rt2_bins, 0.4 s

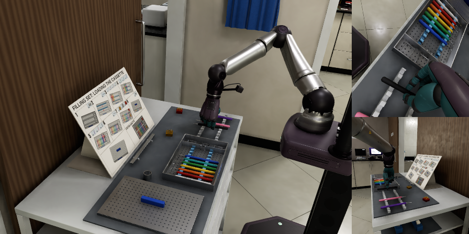R 446 89 923, 7 -41 -91, -12 90 -42, 0, tips 15 37 124, 17 58 125, 7 43 67, -10 40 60, -21 39 54. Base. Camera 58 1297 1646, 38 -79 -48, -89 -45 5

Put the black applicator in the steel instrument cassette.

0 114 200 128 120 126 128 254 128 128 128 128 128 128 128 128 127 128 129 127 128 129 127 128 128 128
